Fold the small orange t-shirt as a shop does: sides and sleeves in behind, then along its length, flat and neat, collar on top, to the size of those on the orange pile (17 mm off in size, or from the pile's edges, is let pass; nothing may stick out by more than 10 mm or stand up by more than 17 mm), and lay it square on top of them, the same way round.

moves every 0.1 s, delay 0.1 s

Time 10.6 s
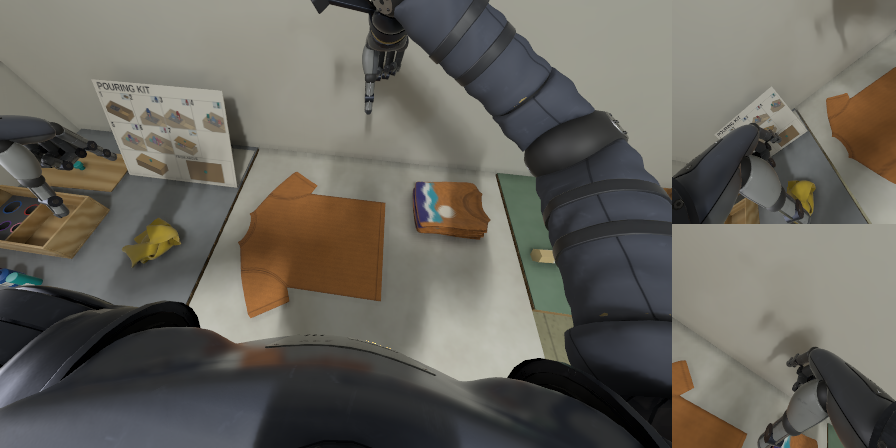C560 R519569370500600500513500599071t515488623i516605624m506543575r490540568l478539562e580552308 L399570308500600500487500401071t515512623i516395624m506457574r490460566l479461560e373585244 E508560

R501502499500499500500e504498499 L501502500e499499494
R502506497500498499500e507498498 L502505500e499499490
R503509495501497499500 L502508500e501502490
R505513493501496499500t500503501i500497501 L502512500e503504488
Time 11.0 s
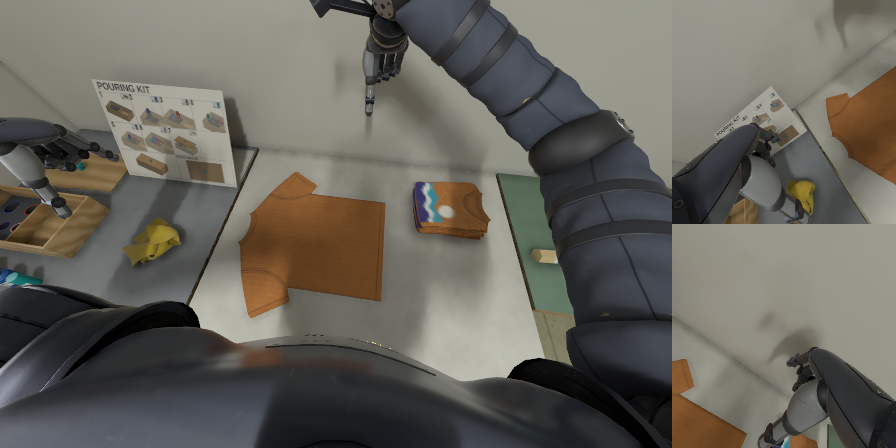C560 R519570370501600500511500599071t515488623i516605624m506543574r490540566l479539560e582552308 L400571308500600500487500401071t515512623i516395624m506457574r490460566l479461560e373585241 E508560

R506517492501494499500t500509503i500491503m500500498r500500498l500501498 L503516501500501500500e503504483
R506521490502493498500t500504501i500496501m500501500r501500500l500501500 L505519501501502500500t500499500e505506482
R507524487502492497500t500499500i500501500r500500501 L506522500501503501500e508511484
R507527485502490497500t500497499i500503499m500500501r500500501l500500501 L507526499501504501500t500497501i500503501e511515484
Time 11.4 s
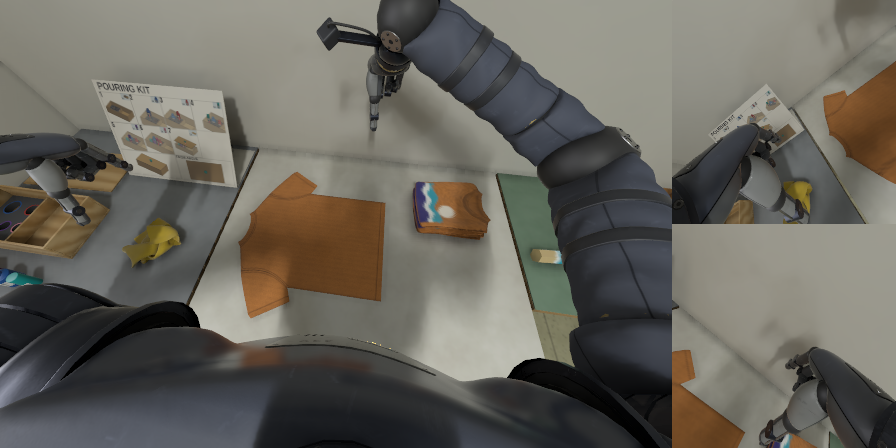C560 R522577366503600503503497600062t515494625i516599626m506543573r490540565l479539559e588557305 L401578309500600500485500401071t515512623i516395624m506457574r490460566l479461560e374587235 E508560

R508530483502489497500 L508529499501505501500t500499500i500501500
R508532481502488497500t500502500i500499500 L509531499501507501500t500499501i500502501
R508534478503487496500 L510531498502508501500
R507534477503487496500t500502500i500498500 L511532497502509501500t500498501i500502501
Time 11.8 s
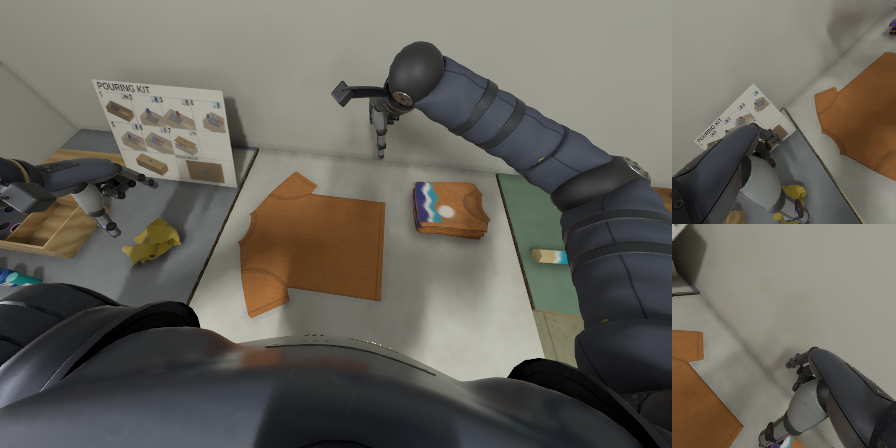C560 R525590359507600507486494599066t515491624i516602625m506543574r490540566l478540560e597565300 L404591308498600501477501403068t515510624i516396624m506457574r490460566l479461560e380594228 E508560

R506533477503487496500 L512531496502511502500
R505531477503487496500t500502500i500498500 L513530495502512502500t500497501i499503501
R505531476502487496500e519510481 L513529494502511502500
R504530476502487496500t500505501i500495501 L514529493502511502500t500497501i500503501
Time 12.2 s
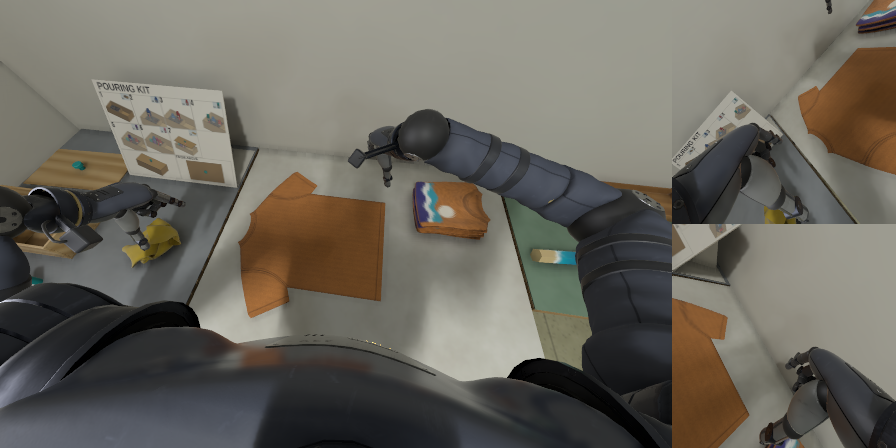C560 R528607348512598515464490593062t515494624i516599625m506543574r490540566l478540560e608574289 L410606307496600505460503408064t515508624i515399625m506457574r490460566l479461560e390602217 E508560

R503528475503487497500t499502500i499498500 L515528493502512502500t500484503i500515503m500500498r500500498l500500498
R502528474503487497500t500504501i500496501 L515526492502512502500t500497500i500503500m500499500r501500500l500501500
R502527474503487496500t500510501i500490501m500500498r500500498l501500498 L515525491502512502500r500500501
R501526474503487496500t500504501i500496501m500500499r500500499l501500500 L516525490502511501500t500505498i500495498m500500501l500500501
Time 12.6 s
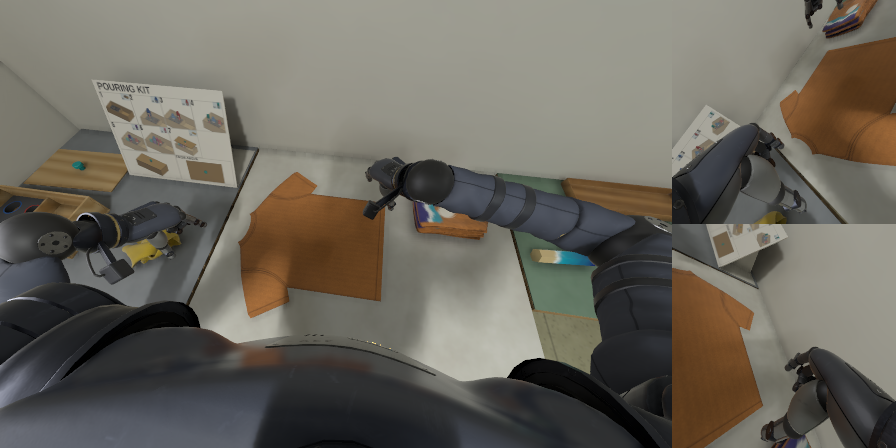C560 R530618338513597521448489584057t515497624i515596625m506543574r490540566l478540560e613578283 L416617304494599508446504416050t515498627i515409628m506457573r490460565l478461559e395604211 E508560

R500524474502487496500t500515501i500485501m500500498r500500498l500500499 L517524489502511501500t500503499
R499523473502487496500t500497499i500503499m500500501r500500501l500500501 L518523489502512502500t500489501i501512501m500500498r500500498l501499498
R498523472503487496500t500510500i500490500m500500499r500500499l500500499e508505486 L518522488502512502500t500498500i500502500m499500500r500500499l501500500
R497522471503487496500t500494499i500507499m500500502r500500502l500500501 L519521487502511502500t500498499i500501499m500500501r501500500
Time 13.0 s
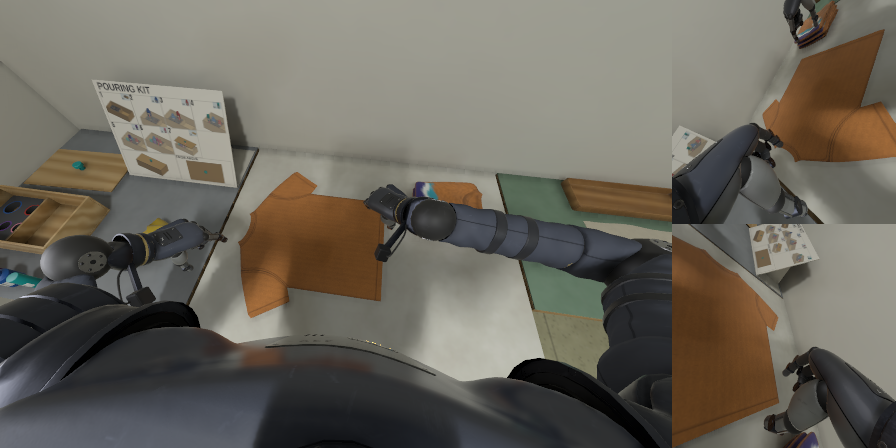C560 R530630325515595529429490570043t515506625i515586627m506543573r490540565l479540559e619582274 L424629299493599513430504429050t515498625i515410626m506456573r490460565l479461559e402603202 E508560

R497520471503487496500t500505500i500495500m500500501r500501500l500499500 L519520486502512502500t500499500i500501500m500500501r500500501l500500501
R496520471503487496500t501513499i501488499m500500497r500501498l500500498 L520519485501512502500t500486500i500515500m501500497r500499498l500500498
R495519470503487496500t500501500i500500499m500501500r500500501l501500500 L521519484501511501500t500497500i500504500m500500499r499500500l500500499
R494517470502487496500t500509499i500492499m500500498r500500499l501500499 L521518484502511501500t500488500i500511500m500500498r500500498l500500498
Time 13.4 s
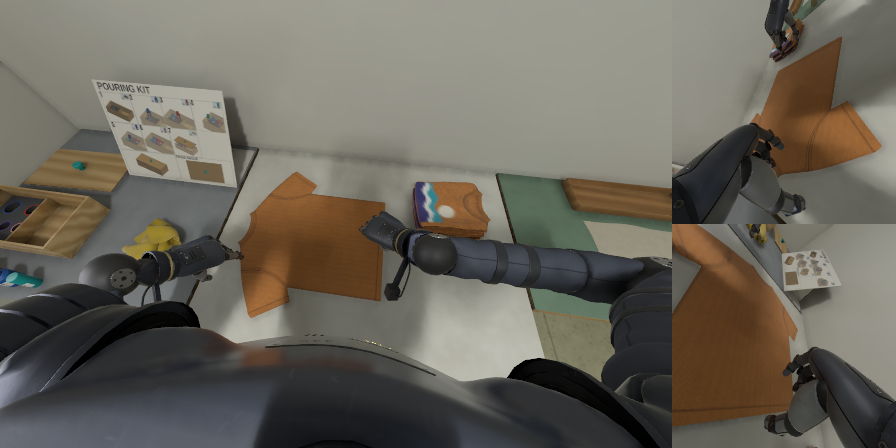C560 R529638314514592536417491556037t515511625i516582626m506543573r490541565l478539559e621585269 L432637294492598516419503441045t515495625i515413626m506456574r490460566l479461559e404602197 E508560

R494516469502487496500t499490499i499511499m500500503r500500502l500500502 L522517483502512502500t500505499i500493499m500500502r500500502l500500501
R493515469503487497500t500494499i500506500r500500501e501505492 L522515482502512502500t500503499i500496499r500500501e508495489
R493514471503488497500i500508500m500500502 L522513482502511502500
R492512473502489497500t500498500i500501500 L521512483502511501500t500501500i500499500
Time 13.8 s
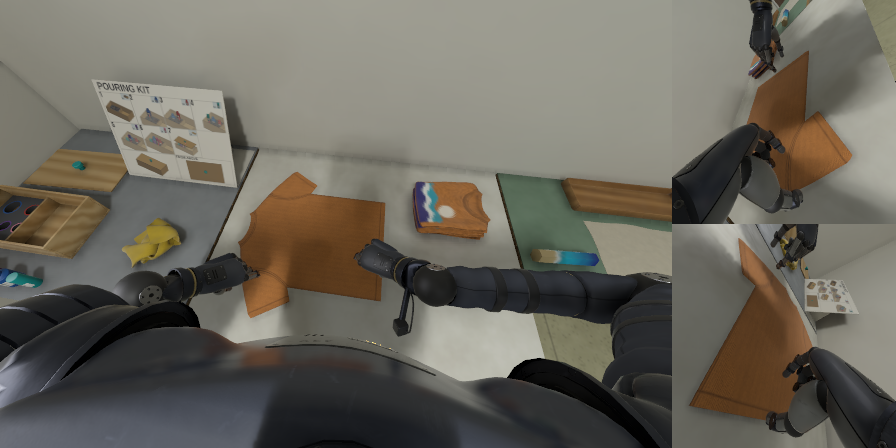C560 R525646299511589543407494536041t515509624i515586626m506544574r490540566l478539559e622588264 L443645286493598521409502458043t515493624i515414625m506456574r490460566l479461559e409599191 E508560

R492510475502490497500 L519510485501510501500t500499500
R493508478502491497500t500501500i500499500 L516509487501509501500t500498500i500502500
R494506481501492497500i500499500 L514507488501508501500
R495505484501494498500t500503500i500497500 L511506489501506501500t500497500i500503500
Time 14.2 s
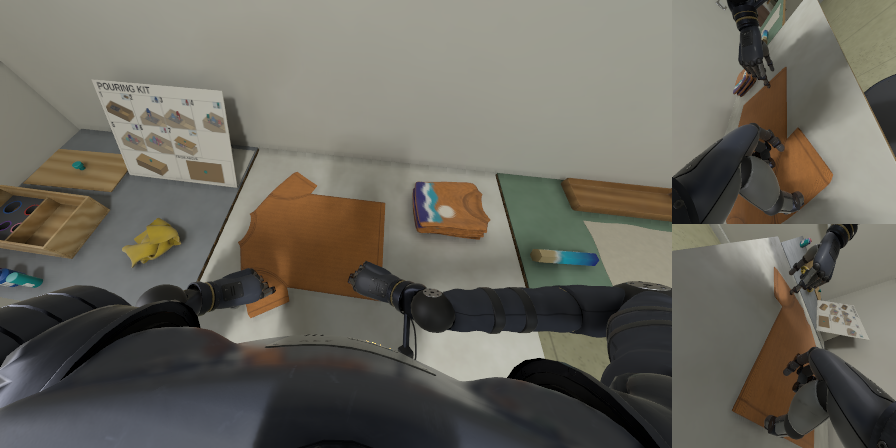C560 R522650290509588547403498523042t515508624i515586625m506544574r490540566l478539560e621591262 L450649280494597524404501471042t515493624i515414625m506456574r490460566l479461559e409597189 E508560

R496504488501495499500t500510500i500491500m500500498r500500498l501500498 L509504492501504501500t500499500i500501500
R497503491501496499500t500504500i500496500m500500499r499500500l501500500 L507503494500503500500
R498502494t500498500i500502500m500500501 L505502496500502500500
R499501497m500500501r500500501l500500501 L502501498500502500500e503501499
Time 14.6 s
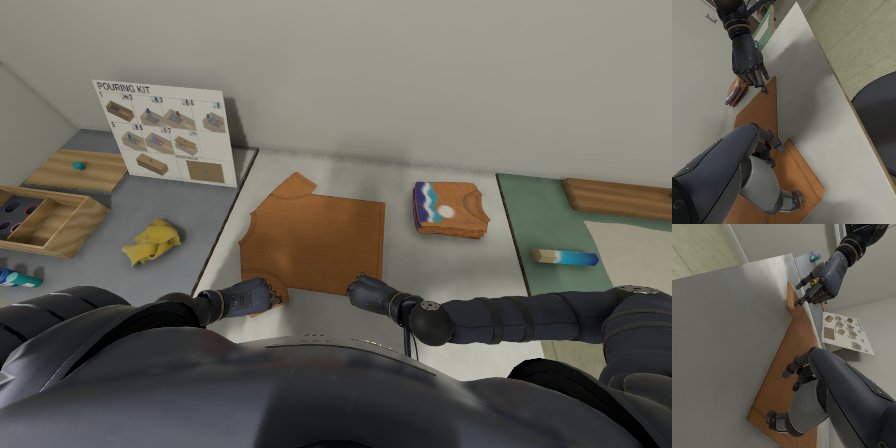C560 R520652284507586550401500514032t515514624i515580626m506544573r490540565l479539559e620593261 L455651276494597525402500478040t515491624i515416625m506456574r490460566l479461559e410596187 E508560

Le503501499
hold
hold
hold
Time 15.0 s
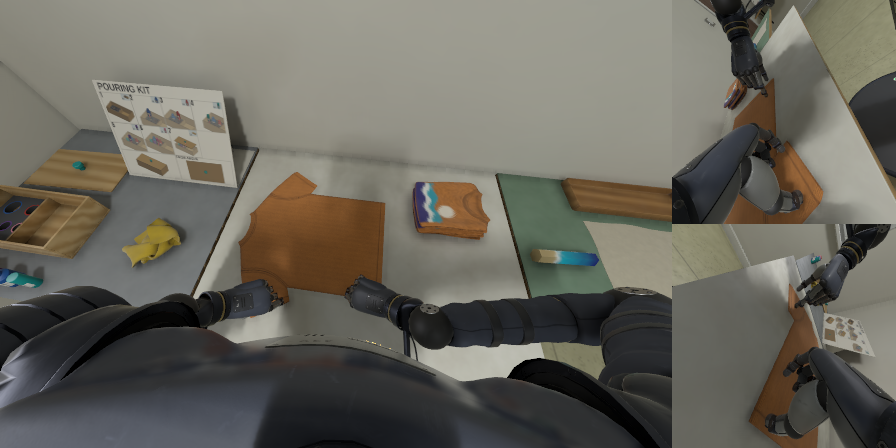C560 R520652283507587550401500514040t515509624i515584626m506544574r490540566l479539560e620594261 L455652276495597525402500479040t515491624i515416625m506456574r490460566l479461559e410596187 E508560

R500501500 L500501500
R500502500500499500500 L500503500
R500504499 L500504500
R500506499 L500505500500500499500
R500507499500500501500 L500506499
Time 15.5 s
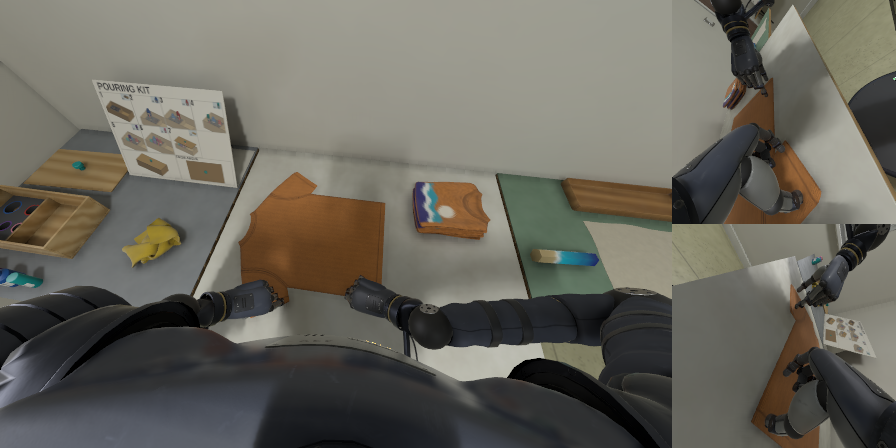C560 R520654283507586550401500514040t515509624i515584626m506544574r490540566l479539560e619594260 L455653276495597525402501479040t515491624i515416625m506456574r490460566l479461559e410596187 E508560

R500506499 L500506499
R500505499 L500504499
R500503500 L500503500
L500502500500500499500
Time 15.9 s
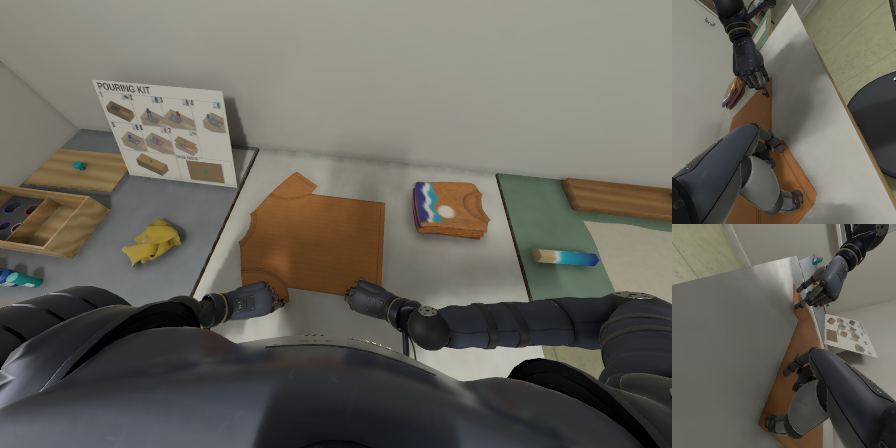C560 R520656283506587550401499514040t515509624i515584626m506544574r490540566l479539560e620595259 L455655275495597525402501479040t515491624i515416625m506456574r490460566l479461559e410596187 E508560

R500501500
hold
hold
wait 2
R499501501t501503500i500499500 L501501501500500501500t500499500i500501500
